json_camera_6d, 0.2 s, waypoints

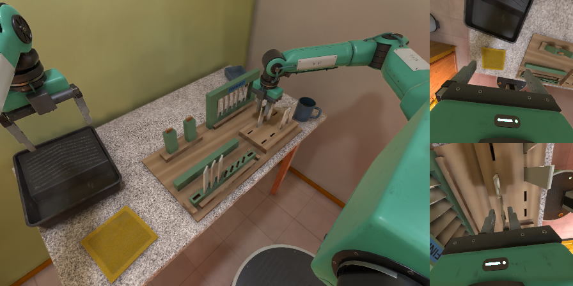R 197 -135 918, -3 68 73, 69 54 -48, 28. L -339 -28 485, -3 68 73, 69 -52 50, 110. Camera 701, 3 -68 -74
{"right": {"position": [0.197, -0.135, 0.918], "rotation": [0.722, -0.494, 0.485, 0.692, 0.542, -0.477], "gripper": 0.028}, "left": {"position": [-0.339, -0.028, 0.485], "rotation": [-0.719, -0.525, 0.456, 0.694, -0.515, 0.503], "gripper": 0.110}}

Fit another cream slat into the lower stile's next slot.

{"right": {"position": [0.197, -0.135, 0.918], "rotation": [0.722, -0.494, 0.486, 0.692, 0.542, -0.477], "gripper": 0.000}, "left": {"position": [-0.339, -0.027, 0.485], "rotation": [-0.719, -0.525, 0.455, 0.694, -0.515, 0.503], "gripper": 0.110}}
